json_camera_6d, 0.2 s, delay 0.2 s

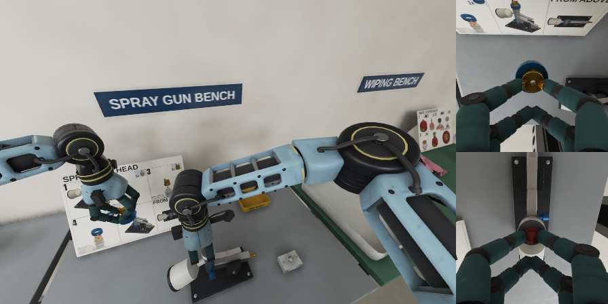R -72 261 420, 0 84 55, 33 52 -79, 11, tips 19 -14 130, 19 13 130, -19 3 130, -19 -6 130. L -290 168 426, 0 84 54, 95 -17 27, 18, tips 18 18 131, 19 -16 130, -19 -4 125, -19 5 125. Base. Camera 634, 0 -84 -54
{"right": {"position": [-0.072, 0.261, 0.420], "rotation": [0.945, -0.179, 0.274, 0.328, 0.517, -0.791], "gripper": 0.011, "thumb": [0.019, -0.014, 0.130], "index": [0.019, 0.013, 0.130], "middle": [-0.019, 0.003, 0.130], "ring": [-0.019, -0.006, 0.130]}, "left": {"position": [-0.290, 0.168, 0.426], "rotation": [-0.319, -0.514, 0.797, 0.948, -0.175, 0.266], "gripper": 0.018, "thumb": [0.018, 0.018, 0.131], "index": [0.019, -0.016, 0.130], "middle": [-0.019, -0.004, 0.125], "ring": [-0.019, 0.005, 0.125]}, "base": [0.000, 0.000, 0.000]}

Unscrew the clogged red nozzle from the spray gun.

{"right": {"position": [-0.058, 0.268, 0.409], "rotation": [0.196, -0.536, 0.821, 0.981, 0.109, -0.163], "gripper": 0.000, "thumb": [0.018, 0.017, 0.111], "index": [0.019, -0.030, 0.095], "middle": [-0.019, -0.038, 0.090], "ring": [-0.019, 0.035, 0.092]}, "left": {"position": [-0.289, 0.168, 0.425], "rotation": [-0.319, -0.515, 0.796, 0.948, -0.174, 0.267], "gripper": 0.003, "thumb": [0.019, -0.014, 0.114], "index": [0.020, 0.029, 0.092], "middle": [-0.019, 0.025, 0.102], "ring": [-0.019, -0.025, 0.101]}, "base": [0.000, 0.000, 0.000]}
